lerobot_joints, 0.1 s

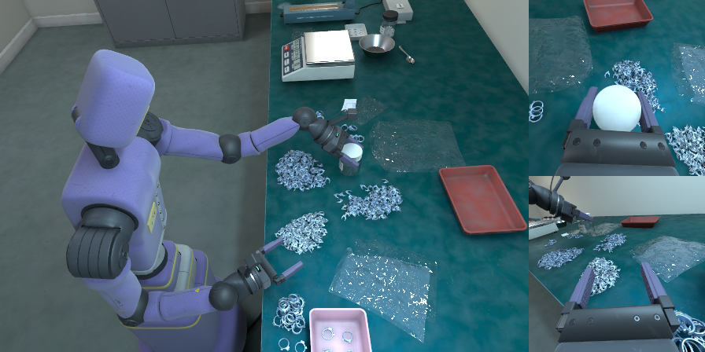R joints 0 3 -1 117 -113 37 -59, 414 -66 80, 82 57 0, 57 -82 0, 68. L joints 59 14 3 62 34 -63 151, 606 216 112, 79 -26 -56, -32 -95 -1, 55. Torso joints 247. Camera 434 -489 881, -8 64 -77, 100 3 -8
{"right_j1.pos": -0.2, "right_j2.pos": 3.5, "right_j3.pos": -0.8, "right_j4.pos": 117.4, "right_j5.pos": -112.6, "right_j6.pos": 36.8, "right_j7.pos": -58.7, "right_grip.pos": 100, "left_j1.pos": 59.1, "left_j2.pos": 14.4, "left_j3.pos": 2.5, "left_j4.pos": 62.4, "left_j5.pos": 33.7, "left_j6.pos": -63.1, "left_j7.pos": 150.7, "left_grip.pos": 81, "t1.pos": 247.5}

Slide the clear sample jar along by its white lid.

{"right_j1.pos": -0.1, "right_j2.pos": 3.5, "right_j3.pos": -0.8, "right_j4.pos": 117.4, "right_j5.pos": -112.7, "right_j6.pos": 36.8, "right_j7.pos": -58.6, "right_grip.pos": 100, "left_j1.pos": 54.8, "left_j2.pos": 11.7, "left_j3.pos": 1.1, "left_j4.pos": 73.2, "left_j5.pos": 35.1, "left_j6.pos": -69.9, "left_j7.pos": 151.8, "left_grip.pos": 67, "t1.pos": 247.4}
